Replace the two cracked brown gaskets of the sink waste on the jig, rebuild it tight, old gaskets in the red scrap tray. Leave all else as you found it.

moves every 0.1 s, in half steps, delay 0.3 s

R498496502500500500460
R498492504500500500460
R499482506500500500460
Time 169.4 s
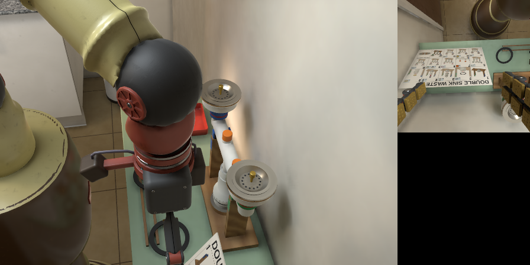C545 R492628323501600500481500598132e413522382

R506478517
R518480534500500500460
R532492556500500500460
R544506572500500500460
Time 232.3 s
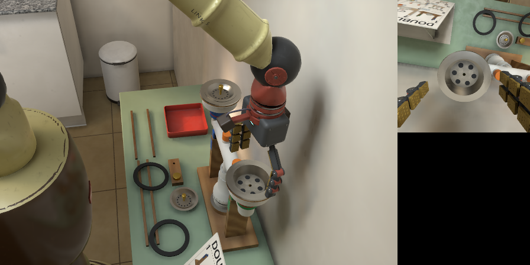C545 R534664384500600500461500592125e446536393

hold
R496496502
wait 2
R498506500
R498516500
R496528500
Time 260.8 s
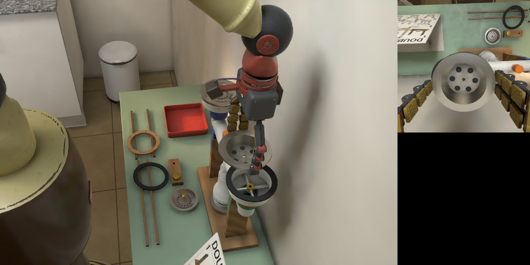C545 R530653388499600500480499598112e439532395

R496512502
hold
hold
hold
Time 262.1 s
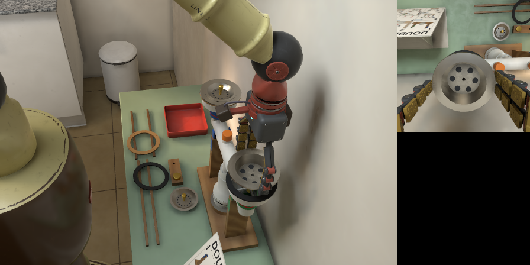C545 R534661384500600500480500598112e445535393

R496530502
R498538502
R498532502
R498520500500500498511
R496506500
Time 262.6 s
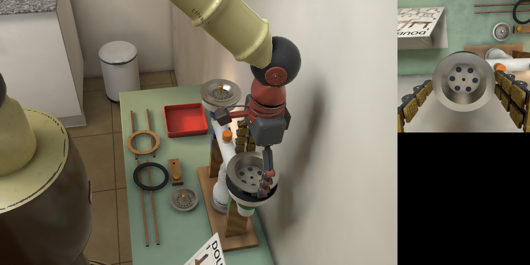C545 R533665384500600500480500598112e446537393

hold
R496498500500500500500
hold
hold
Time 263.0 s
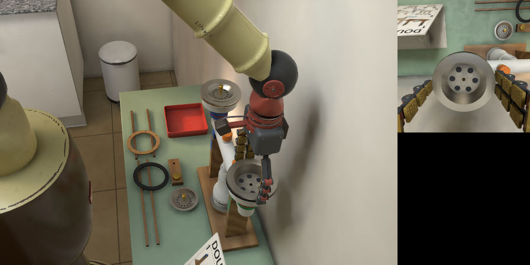C545 R534670384500600500480500598112e448538393

hold
R498496502
hold
hold
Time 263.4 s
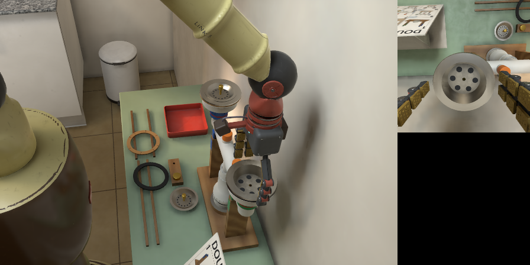C545 R533671384500600500480500598123e449539393

hold
R498486500
R496474502500500500460
R489462509500500500460
R477458522500500500460
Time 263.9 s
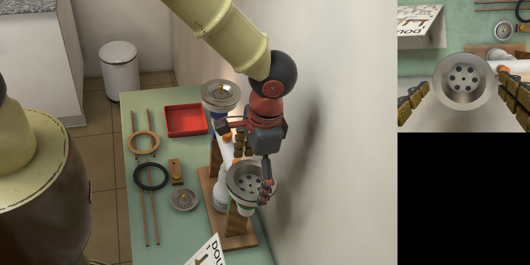C545 R533670384500600500480500598123e449539393

R459464543
R442476566
R430492580
R427502586500500502460
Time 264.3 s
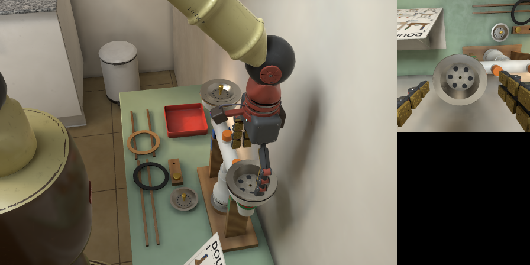C545 R532665386500600500480500598123e444536394

R427514586502500502460
R431520587502500500460
R434528585502500500460
R436534585502500502460
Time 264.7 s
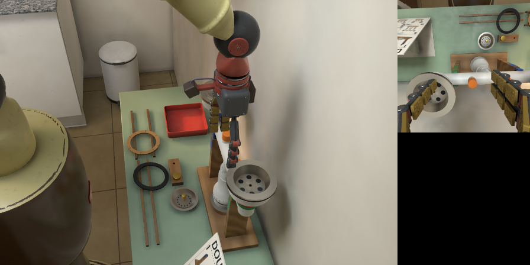C545 R517663403500600499480501598096e434530400

R440538586502500502460
R442542586502500500466
R444546584
R444550582
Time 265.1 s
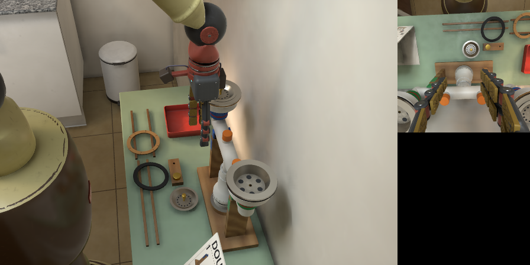C545 R504669421500600499480501598060e428529406

R444552580
R444552580
R444554580
R446554580
